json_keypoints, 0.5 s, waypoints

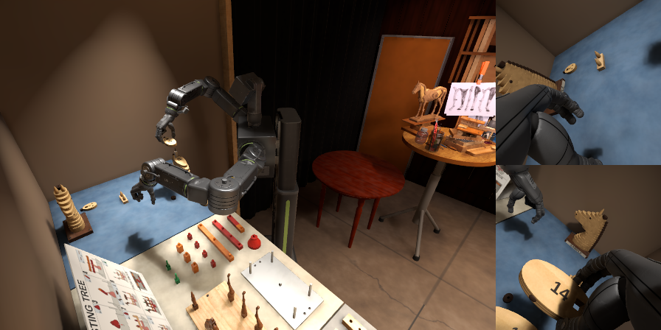R 467 11 284, -5 5 -100, 78 63 0, 38, tips 13 13 104, 19 66 105, 6 63 105, -8 36 47, -18 35 42. L 503 301 150, 0 0 -100, -92 39 0, 53, tips 12 -7 105, 20 -72 105, 5 -72 105, -8 -33 55, -18 -33 50. Base. Camera 97 1127 789, -1 -86 -51, -100 2 -2
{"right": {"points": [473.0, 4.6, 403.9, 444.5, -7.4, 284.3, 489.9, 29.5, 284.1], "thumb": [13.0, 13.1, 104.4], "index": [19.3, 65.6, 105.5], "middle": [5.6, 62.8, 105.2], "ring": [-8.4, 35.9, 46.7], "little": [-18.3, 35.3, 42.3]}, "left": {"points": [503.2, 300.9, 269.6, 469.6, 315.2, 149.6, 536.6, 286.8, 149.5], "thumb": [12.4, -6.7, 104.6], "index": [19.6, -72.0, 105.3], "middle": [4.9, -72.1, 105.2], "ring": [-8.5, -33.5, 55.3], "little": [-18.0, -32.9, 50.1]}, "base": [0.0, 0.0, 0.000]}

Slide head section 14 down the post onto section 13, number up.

{"right": {"points": [474.0, -1.4, 370.6, 451.3, -8.5, 251.1, 485.1, 18.5, 250.8], "thumb": [14.3, 25.1, 102.5], "index": [18.5, 57.5, 104.5], "middle": [5.5, 58.8, 104.2], "ring": [-8.9, 35.4, 47.2], "little": [-18.0, 35.3, 42.3]}, "left": {"points": [502.2, 300.8, 270.1, 468.8, 315.2, 150.1, 535.6, 286.9, 150.1], "thumb": [12.5, -6.4, 104.6], "index": [19.6, -72.4, 105.3], "middle": [4.8, -72.2, 105.2], "ring": [-8.5, -33.5, 55.6], "little": [-17.5, -32.9, 49.3]}, "base": [-0.1, 0.1, -0.001]}
